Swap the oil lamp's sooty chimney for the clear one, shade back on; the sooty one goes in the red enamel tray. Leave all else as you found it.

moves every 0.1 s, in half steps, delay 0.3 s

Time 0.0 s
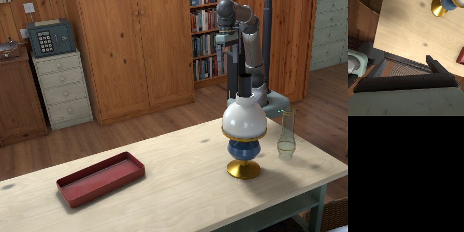C528 R548623599502599485437490423110e587599682

hold
B500497500
B500490500
B500480500
B501470500
B501461500
B501453500
B501447500
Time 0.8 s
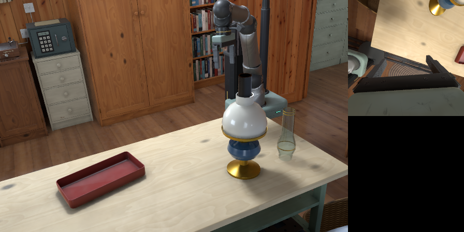C528 R543623597502599485437489423110e583599680

B501441500
B502437501
B501435501
B501434500
B502434500
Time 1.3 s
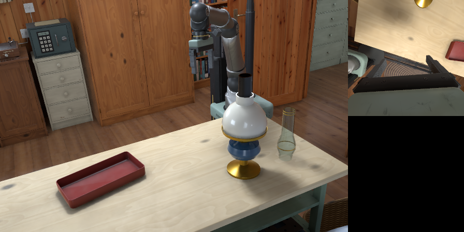C528 R517623585502599485437489423110e558599669

B501436500
B500439500
B501444500
B502450500
B501458500
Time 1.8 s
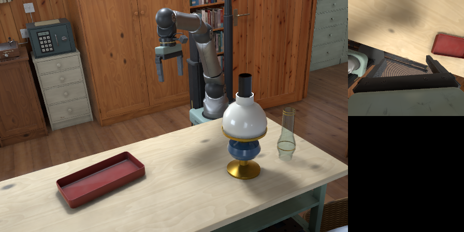C528 R484623570502599485437490423110e525599654

B500466500
B500475500
B500484500
hold
hold
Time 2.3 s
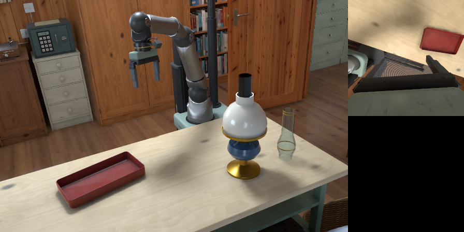C528 R462623559502599485437490423110e501599643

hold
hold
hold
R516498493498502498500
R535494484496504494500
R560490472491504491500
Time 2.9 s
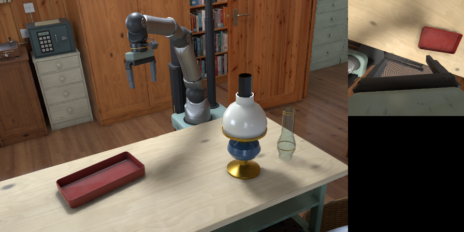C528 R460623558502599485437490423110e498599641

R578486463489506487500
R592484456487508485500
R597482452485508483500
R601482454485508481500
R599482454487510481500
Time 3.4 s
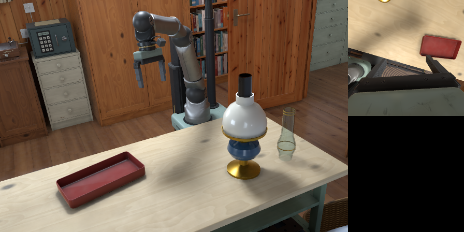C528 R472621553508598480433490426110e501598641

R599482454487510483500
R599482452485508483500
R599480452485508483500
R599480452485508483500
R599480454485508483500
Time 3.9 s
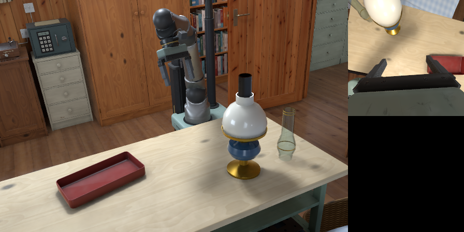C528 R499616540521592466426493434110e506598641

R597480454485510483500
R591482454485508483500
R584484459487506485500
R564488470491506489500
R543492479494504492500
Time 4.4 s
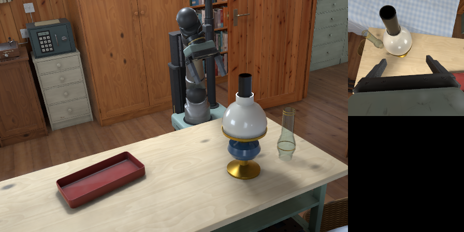C528 R527611527532582452419497441110e512599638

R519494491496502496500
hold
hold
hold
hold
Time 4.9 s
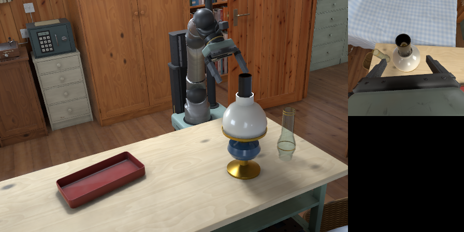C528 R542608520537575445417500445110e516600635

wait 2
R506512492500500500494
R513524483500500500483
R520538473
R524546468500500500489
R526550464
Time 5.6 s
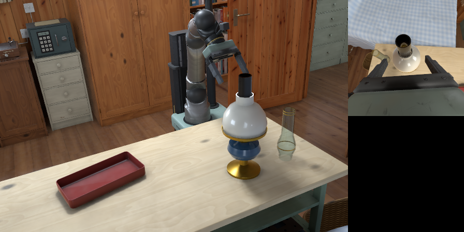C528 R543609519537575444417500445093e516600635

R524546466498500500494
R518536473
R515526481
R507514490
hold
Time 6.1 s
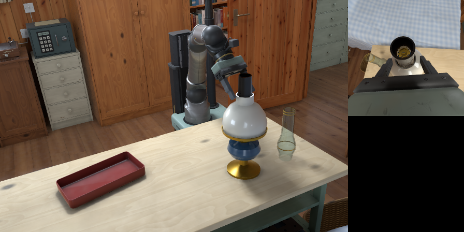C528 R550622509537574444417500445076e519604629

hold
R500500500500500500478
hold
hold
hold
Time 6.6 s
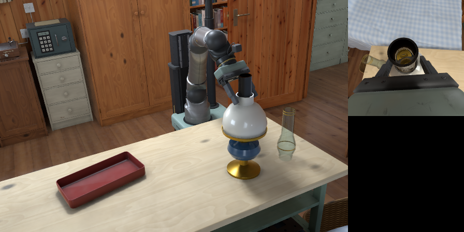C528 R551624508537574444417500445076e519604628

hold
R498500500500500500493
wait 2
R500500500500500500504
R500498500
R500494500e494496498
R500484500e494486498
R500472500e498474500
R500464502e500464500
R500456502e500460500
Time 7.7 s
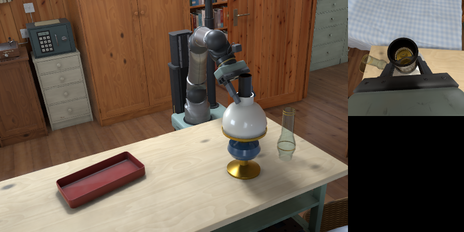C528 R551624508537574444417500445059e519604628

R500446500e500462498
R500448500e500462496
R500458500e500460500
R498460500e500458502
R500458502e500458502
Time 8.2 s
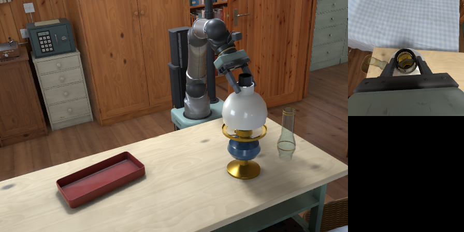C528 R551613508537574444417500445059e519595627

R500456502e500460500
R500460500e500460500
R500460500e500460500
R500460500e500460500
R498456502e500460500
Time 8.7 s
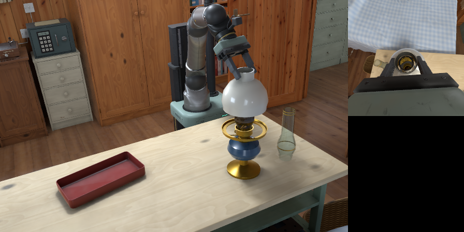C528 R551601508537574444417500445059e519584627

R500460500e500460500
R500460500e500460500
R500458500e500460500
R500458502e500460500
R500460502e500460502
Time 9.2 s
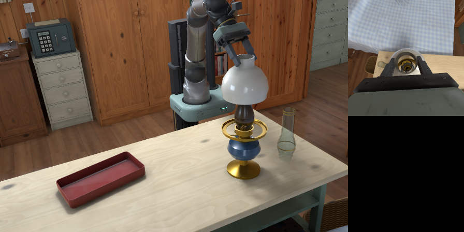C528 R551591508537574444417500445059e519573627

R500462500e500460502
R500458500e500460500
R500458500e498460500
R500458502e498458500
R498462502e500458502
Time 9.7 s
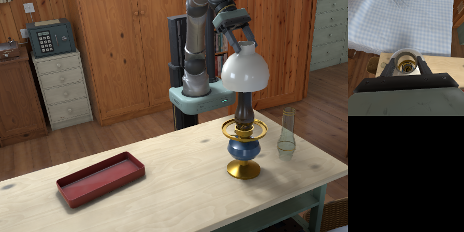C528 R551580508537574444417500445059e519562627

R498470500e500458504
R500480500e498468504
Re498486502
hold
hold
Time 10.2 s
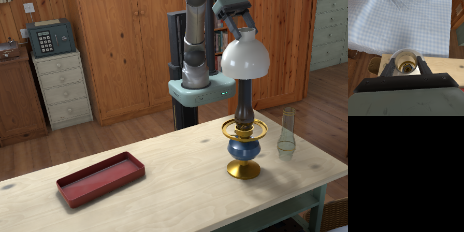C528 R551569508537574444417500445059e518549628

hold
hold
R482496495500504498500
R461494490500506498500
R433494484500510500500
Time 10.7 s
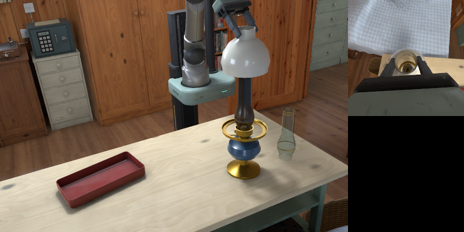C528 R551569508537574444417500445059e518549628

R413494479500514500500
R398494476500518500500
R394496474500518500500
R398516474498518500500
R404542476498516500500
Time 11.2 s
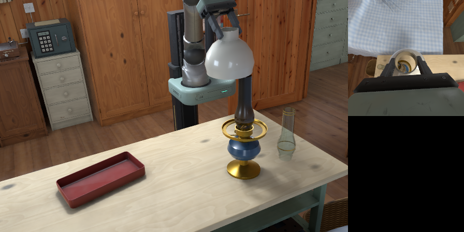C528 R534568504532574441412500453059e515550626

R421566481500512500500
R439584486500510500500
R455596491500508500500
R468598496500506500500
R478604495502504500500
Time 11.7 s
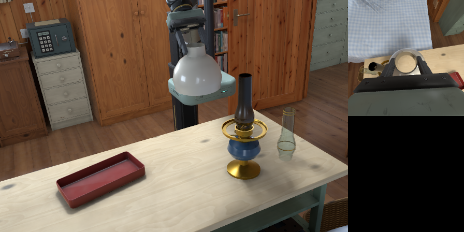C528 R508582497522574436406500467059e507552623

R486606497
R490608499500502500500
R494606500
R496606502e479518481
R494606500e475522478
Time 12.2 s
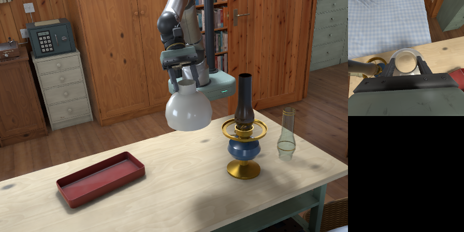C528 R501611495520574436404500470059e504554621

R496606500e474526474
R498606500e472530472
R496602500e470534470
R496594502e470536472
R498570502e477530479
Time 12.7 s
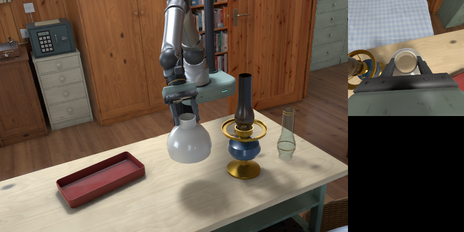C528 R501638495520574436404500471059e499559616

R498546502500502500500e483520485
R498520500e492510493
Re498504498
hold
hold
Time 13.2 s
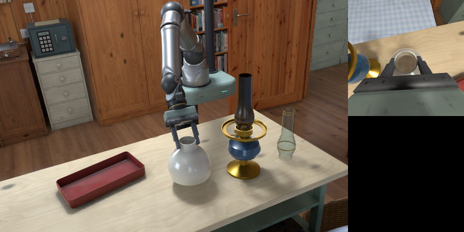C528 R500659495519574435404500471059e492567610

hold
hold
R500508502
R500520502
R498530500
R498532500
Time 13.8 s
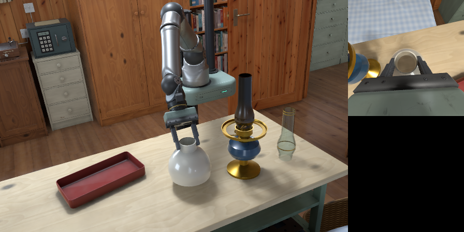C528 R500659495519574435404500471059e492567609

R500526500
R500516502
R500508502
R500502500500500500529
hold
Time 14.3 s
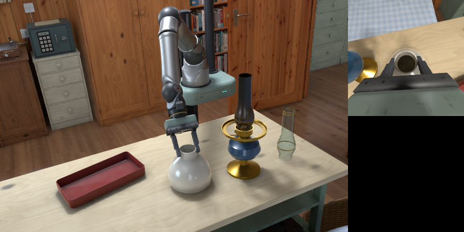C528 R499666495519574435404500472059e489571607

hold
hold
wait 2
R498484506
R497464514
R495438524
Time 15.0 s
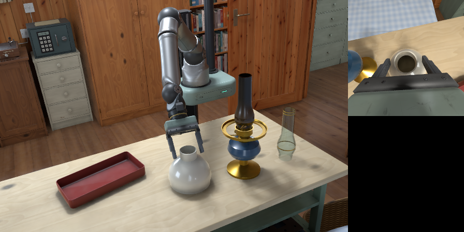C528 R499667495519574435404500472088e489572607

R500422534502498500500
R519416545502494500500
R539418550502492502500
R553420549504490502500e537446556
R565422544504488502497
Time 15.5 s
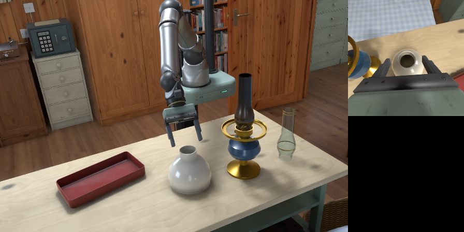C528 R499652501520574436404500470088e493559617

R568424538504488502500
R570424532504486502500
R572420526504486502500
R571420520504488502494
R573420512504488502500
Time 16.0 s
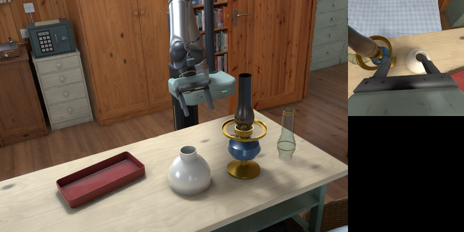C528 R514633513525576440408500462085e502549630

R572420506504486500496
R568422500504486500500
R564430496504488502500
R550448495502492502500
R532466494500494500500
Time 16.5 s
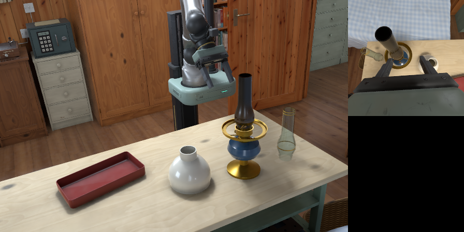C528 R534610518531578446413500451075e511544637

R514482497
R504496498500500500497
hold
R500500500
hold
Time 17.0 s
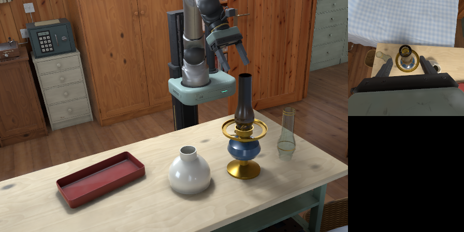C528 R545598517534580450417500444075e515544636

hold
hold
R504510494
R509524485500500500497
R517540475
R522550469500500500496
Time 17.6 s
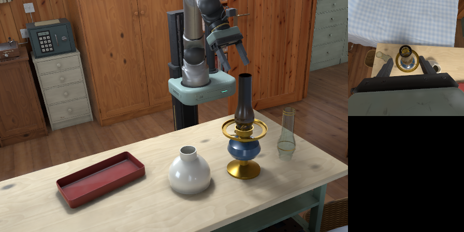C528 R545598516534580450417500445072e515544635

R522552467
R518548471500500500495e500522464
R515536477
R511526483
R507514492
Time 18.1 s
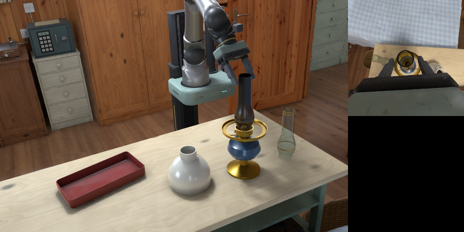C528 R551611508534580450417500445060e516550626

hold
hold
R500500500500500500479
hold
hold
hold
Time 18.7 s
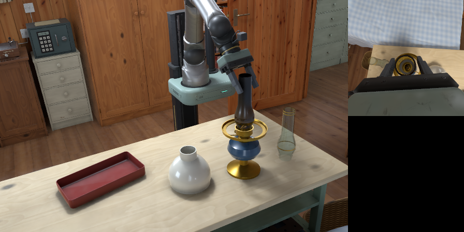C528 R552614506534580450417500445060e517552623

hold
R500500500500500500495
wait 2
R500482500
R500462500
R496444500
R488434501
R464440498500506500500
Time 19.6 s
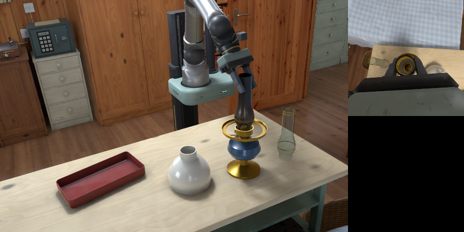C528 R552613506534580450417500445043e517552623

R436454498500510500500
R414470495500514500500
R402482496500516500500
R396490496500516500500
R390498497500518500500
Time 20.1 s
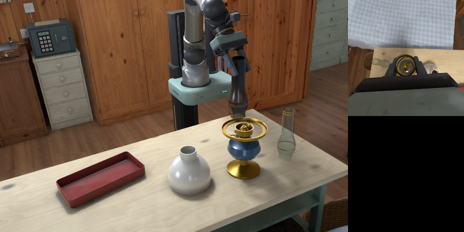C528 R544598506531580449415500448043e516550626

R387502495500518500500
R389502495500518500500
R390506497500518500500e466504498
R388510497500518502500e464506496
R388516497500518502500
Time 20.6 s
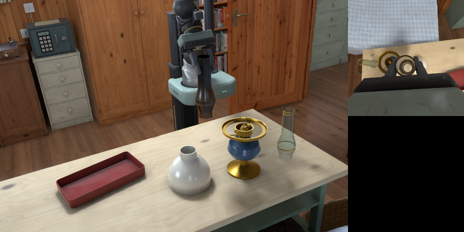C528 R512596504522580444407501464043e507549627

R392520497500518500500
R392526497500518500500
R392530497498516500500
R396538496500516500500
R396542498500516500500
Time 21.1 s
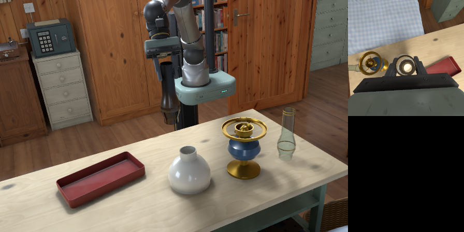C528 R481600503512580441402500481043e498552624

R400548498500516500500
R404554498500516500500
R408560498500514502500
R412566499500512502500
R416570499498512500500
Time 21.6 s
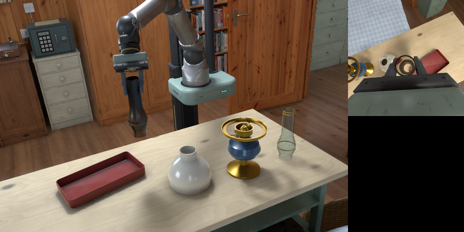C528 R455611502504580440400501494043e490558620

R420574499498512500500
R426574499500510500500
R436570498500510500500e459546484
R454556501500508500500
R472536500
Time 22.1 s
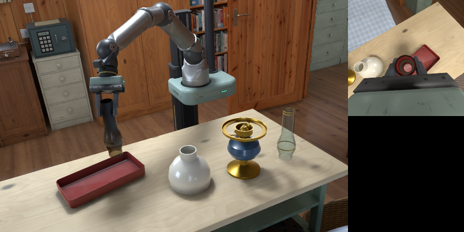C528 R429631502496580440400500507043e477571612

R488518501
hold
hold
hold
hold
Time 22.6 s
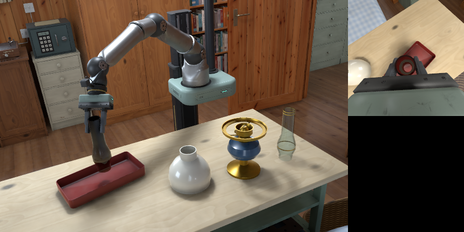C528 R420643501493580440401500511043e472577611

R500498500
R500506500
R500522500
R500538500
R500546500
R500544500
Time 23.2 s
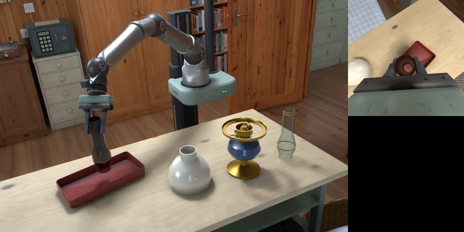C528 R420644501493580440401500511043e472577611

R500532500
R500518502
R500508502
R500502500500502500530
hold
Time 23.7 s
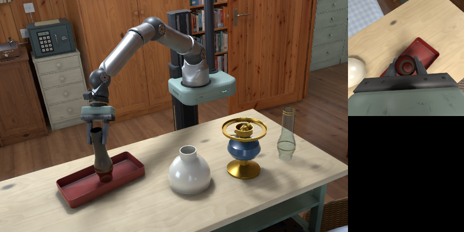C528 R420654501493580440401500511043e470581609

hold
hold
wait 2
R500484504
R500464508
R503436516
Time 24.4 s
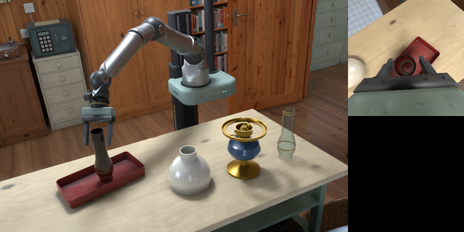C528 R420655501493580440401500512073e470581609

R507418520500498500500
R523412523500496500500
R543422523502492500500
R575450521502488500500
R599480518500484500500
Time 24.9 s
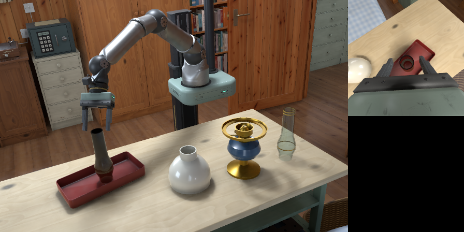C528 R421639505493579440401500511073e473574613

R609498515500482500500
R609504515502480500500e530462530
R609506513502480500500
R607506514500482500500
R609506513500482498500
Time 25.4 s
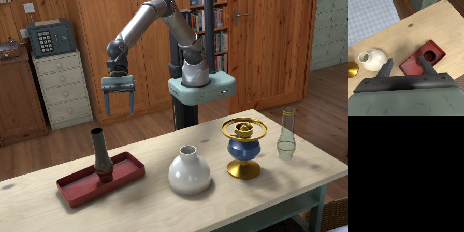C528 R448631511502580440400500496073e485557624

R611506513500482500500
R609506513502482500500
R611506515502480500500
R607508516500480500500
R609506513500482500500e519488513
